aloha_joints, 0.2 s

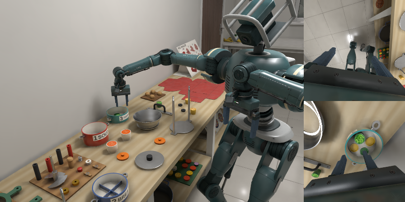R joints 99 75 -112 65 -88 79 -77, 424 -623 904, -4 -10 -99, 92 -40 1, 50. L joints 103 49 -80 130 -71 100 -97, 314 161 1061, 0 0 -100, 0 -100 0, 110. Torso joints 386. Base. Camera 977 671 1526, -47 -79 -40, -85 53 -5
[1.792, 0.863, -1.389, 2.274, -1.231, 1.738, -1.687, 1.00, 1.721, 1.312, -1.959, 1.133, -1.540, 1.384, -1.336, 0.46, 0.386, 0.000, 0.000, 0.000]

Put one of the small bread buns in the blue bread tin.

[1.791, 0.863, -1.389, 2.274, -1.231, 1.738, -1.688, 1.00, 1.739, 1.478, -1.939, 1.235, -1.584, 1.408, -1.184, 0.47, 0.386, 0.000, 0.000, 0.000]
